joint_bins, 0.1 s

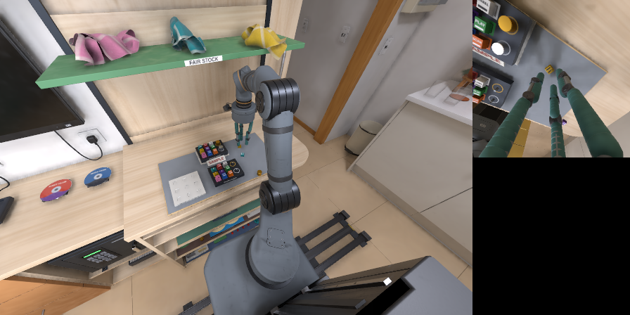R joints 36 -30 18 90 -24 85 73, 541 -134 52, 0 0 -100, 97 -25 0, 32. Torso joints 609. Base. Head -24 48. Camera 12 136 582, 61 -28 -74, -41 -91 0

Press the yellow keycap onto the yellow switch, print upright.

129 126 130 128 129 125 113 64 128 128 128 128 128 128
